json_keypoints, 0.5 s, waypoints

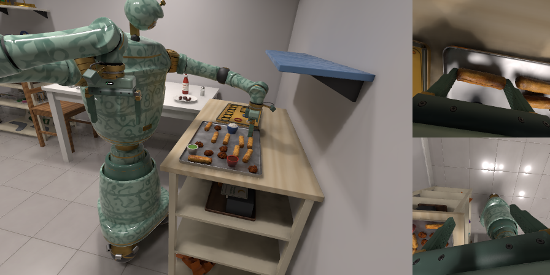R 363 -326 220, 0 0 -100, -82 -58 0, 110. L 588 296 27, -1 0 -100, 25 -97 0, 90. Base. Camera 852 -699 460, -42 80 -44, 86 50 8
{"right": {"points": [363.4, -325.4, 340.0, 415.8, -287.9, 219.7, 309.9, -363.2, 220.3]}, "left": {"points": [589.8, 295.9, 147.4, 602.4, 242.9, 27.2, 574.5, 349.3, 27.7]}, "base": [0.0, 0.0, 0.000]}

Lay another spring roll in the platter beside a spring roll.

{"right": {"points": [363.0, -325.5, 340.2, 415.5, -288.1, 219.9, 309.6, -363.4, 220.5]}, "left": {"points": [565.1, 371.9, 192.5, 576.6, 321.3, 72.3, 551.0, 423.2, 72.8]}, "base": [0.1, 0.1, 0.000]}
